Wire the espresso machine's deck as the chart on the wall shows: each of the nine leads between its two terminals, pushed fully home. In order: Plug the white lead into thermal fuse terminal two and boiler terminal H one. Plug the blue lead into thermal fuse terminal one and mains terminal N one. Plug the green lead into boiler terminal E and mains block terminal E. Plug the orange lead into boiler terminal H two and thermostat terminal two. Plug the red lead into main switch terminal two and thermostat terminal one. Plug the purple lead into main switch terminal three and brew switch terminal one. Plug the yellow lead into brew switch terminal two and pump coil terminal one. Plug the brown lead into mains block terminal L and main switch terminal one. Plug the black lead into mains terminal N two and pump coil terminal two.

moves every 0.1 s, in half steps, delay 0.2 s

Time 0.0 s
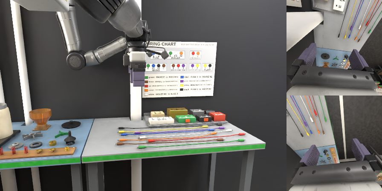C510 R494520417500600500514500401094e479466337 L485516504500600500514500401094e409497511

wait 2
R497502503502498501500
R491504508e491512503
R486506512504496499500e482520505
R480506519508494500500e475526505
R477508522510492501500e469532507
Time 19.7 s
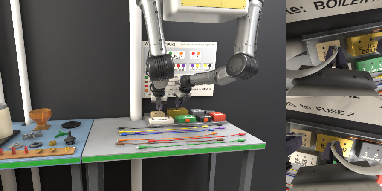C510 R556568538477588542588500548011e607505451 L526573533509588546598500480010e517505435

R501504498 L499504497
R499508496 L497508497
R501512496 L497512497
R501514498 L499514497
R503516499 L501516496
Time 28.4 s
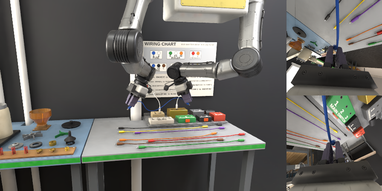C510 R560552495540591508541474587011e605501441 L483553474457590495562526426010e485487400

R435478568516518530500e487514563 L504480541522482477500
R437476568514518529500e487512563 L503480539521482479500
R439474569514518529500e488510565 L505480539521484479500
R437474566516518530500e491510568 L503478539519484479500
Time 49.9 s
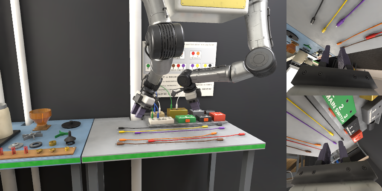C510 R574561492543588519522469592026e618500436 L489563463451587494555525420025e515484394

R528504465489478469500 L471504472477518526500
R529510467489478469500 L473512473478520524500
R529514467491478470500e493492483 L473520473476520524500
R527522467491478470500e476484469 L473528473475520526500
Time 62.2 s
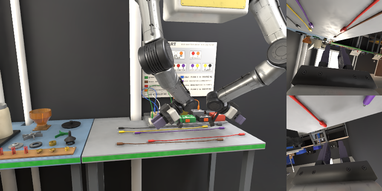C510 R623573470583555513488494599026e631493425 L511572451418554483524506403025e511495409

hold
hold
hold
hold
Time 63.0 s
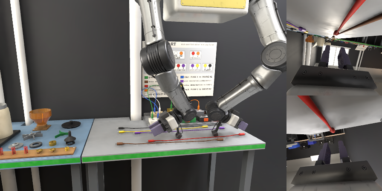C510 R624580466587547516482500598025e629495428 L509578447413547485517500402025e512496411

R498520499 L499520502
L501510504
hold
R500500500 L499504502
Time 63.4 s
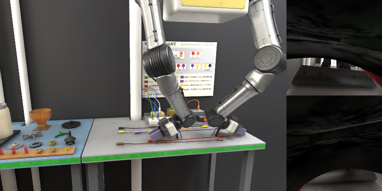C510 R624586467587547515483500599017e625499433 L508585448413547485517500402016e514499417

R500500500500500500483 L498502499500500500483
hold
R500500500 L500500500
hold
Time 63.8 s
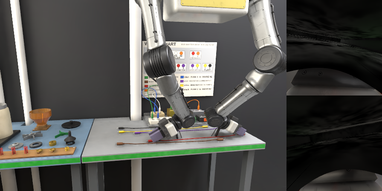C510 R624586467587547515483499599017e625499433 L508586448413547485518500402016e514500418

hold
hold
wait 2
R499478497501504504500 L504476499503498497500
R497452495503506509500 L511450497509494492500
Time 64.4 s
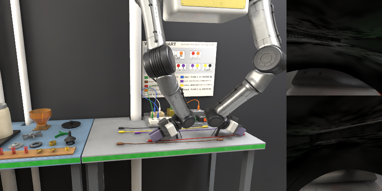C510 R624586467587547515483499599011e625499433 L508586448413547485518500402010e514500418

R493436489509512518500 L521434492516488484500
R489430488513516525500 L529428494521484479500
R486426491514518528500 L532424499522482477500
R485426493514518528500 L535426502524480476500
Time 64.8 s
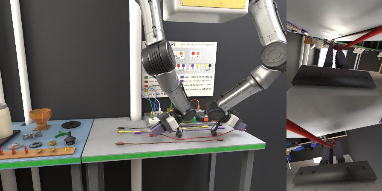C510 R623578466584553512488496599011e629494426 L511577448417553484522505403010e512495409

R480434502514520528500 L539434510524480476500
R477442514516520530500 L540442519524480476500
R476452530516520530500 L544454533524482476500
R476462543516518530500 L546464542525482474500
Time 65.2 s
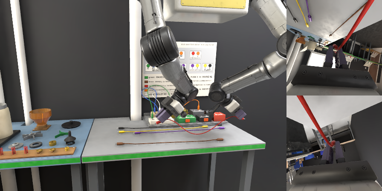C510 R619562465571570507506483598011e635484413 L519561449432571484539517410010e513486396

R475474559514518528500 L544476554525480474500
R472482571514520529500 L544486562524480476500
R471488581516520530500 L546490569524480476500
R471488587516518530500 L546488573525482474500
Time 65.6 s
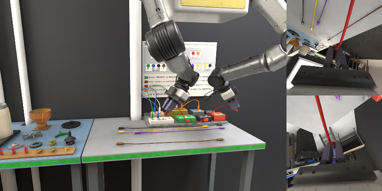C510 R615555474557582507522477595011e635483412 L527554457446584488553523418010e517484395

R469488591514518529500 L546484573525482474500
R468486590514518529500 L544482573524482476500
R467482592516520530500 L546482575524482476500e519518533
R469480591514518529500 L543480576522482476500e500528540
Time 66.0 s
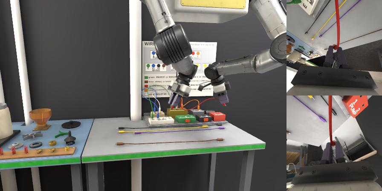C510 R608552491539591509540474588011e630489419 L537551472463593498568525431010e523487400

R469478593514518529500 L541476576522482477500e500528540
R471478594514518528500 L539474575522482477500e500526542
R471474592514518528500 L542474574522482476500e497526543
R471474592514518528500 L538478573522482476500e505520539
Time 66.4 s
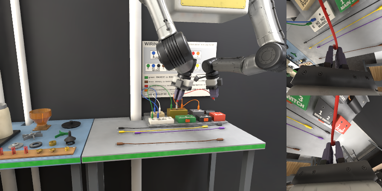C510 R602548511520597515557476579011e624496429 L546547488479597510581523445010e526492408

R471478587514518528500 L539496564524482476500e503516530
R472488577514518528500 L538520552524482476500e483518526
R471512552514518529500 L534554532524482476500e472514514
R472536529514518529500 L531580514524482476500e477506501
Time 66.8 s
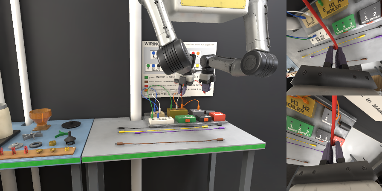C510 R596543530503597523571481568011e616502441 L554543503494597524591516460010e527496416

R476562497514518529500 L530600497522482476500
R479580479514518528500 L525602493519484479500
R482590471512516523500 L513590500513490485500
R486588479509512518500 L504570514506496494500
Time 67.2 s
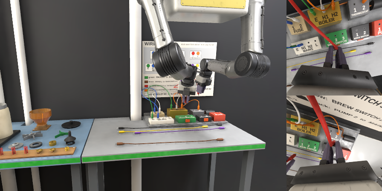C510 R590549537487593533583492556011e612503442 L562558507505591540597505475010e523498418

R489576501507506511500 L496542534
R494560525503502505500 L493518544
R493534542 L494504532
R494510546
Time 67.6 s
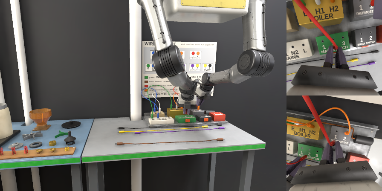C510 R586567534478588542588499548011e613501439 L563573510509588546598500480010e523500423

R496500526 L501500498500500500500
R500500508
hold
hold
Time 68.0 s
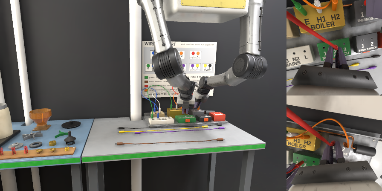C510 R585571542477588542588500548011e612504447 L562573515509588546598500480010e523501426

hold
R500504500 L501506498
R501510498 L501512496
R503514499 L499514496
R501514498 L499512497
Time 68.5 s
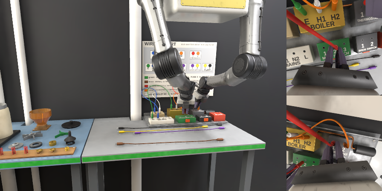C510 R585572542477588541588500548011e612504448 L562574514509588546598500480010e523501426

R501514496 L499514497
R502518494 L497518495
R502520492 L498520493
R502522492 L498522493
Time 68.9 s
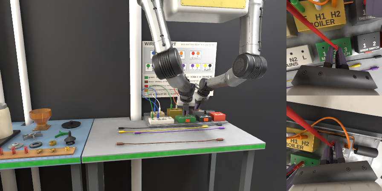C510 R585574542477588542588500548011e613504448 L562576514509588547598500480010e523501427

L498520493
hold
hold
hold
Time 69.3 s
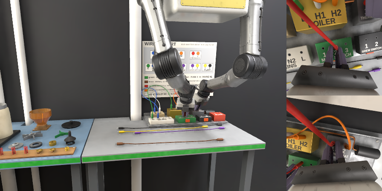C510 R585576542477587543588500548011e613505448 L562578514510587548598500480010e523502427

hold
R501506496 L499508496
R501502498497500497510 L499504497496500501510
R500502500 L499502497
hold
R500500500
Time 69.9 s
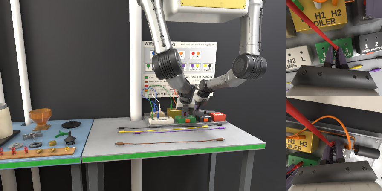C510 R585576542477588542588500548011e613505448 L562578514510588547598500480010e523502427

hold
hold
R501496498 L501498498
R505476489 L497488476
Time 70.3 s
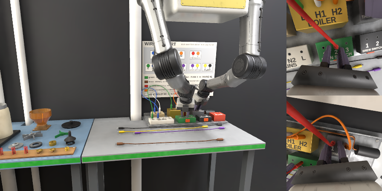C510 R586576542478588542588500548021e612505449 L562578514509588546598500480020e523502427

R512452474498500499500e502488461 L489476448
R519442453495496494500e504482447 L478470424494504505500
R520444441492490485505 L467472418488510511505
R518470443488486477500 L461484437484514518500
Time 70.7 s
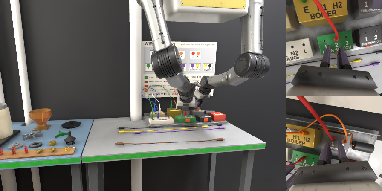C510 R587569538478589541588500548021e613504445 L561574507509588546598500480020e522500422

R514498448486482472500 L459498458480518523500
R512512454487480469500 L456504472477520526500
R513512452485480468500 L454502473475520526500
R514508450484480470500 L453498471475520526500
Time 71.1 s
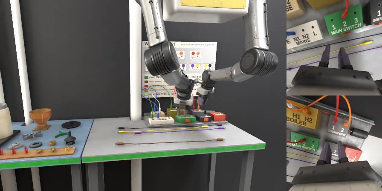C510 R591564527489594531581490558025e614500436 L552572494501594534594510468025e515497413

R514504454484480470500 L452496472475518526500
R518502455485482468500 L451492474477518526500
R518500457485482468500 L450490474478520524500
R518496457484480470500 L447488475476520524500
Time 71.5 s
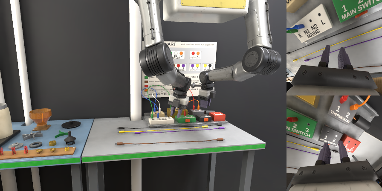C510 R594566517508598521568480571026e615499433 L542571489487598517586520453025e511498414

R519494460484480470500 L446484477475520526500
R520490462484482470500 L448480479477518526500e474506509
R520488464485480468500 L447478481477518526500
R517488466485480468500 L445478483475520526500
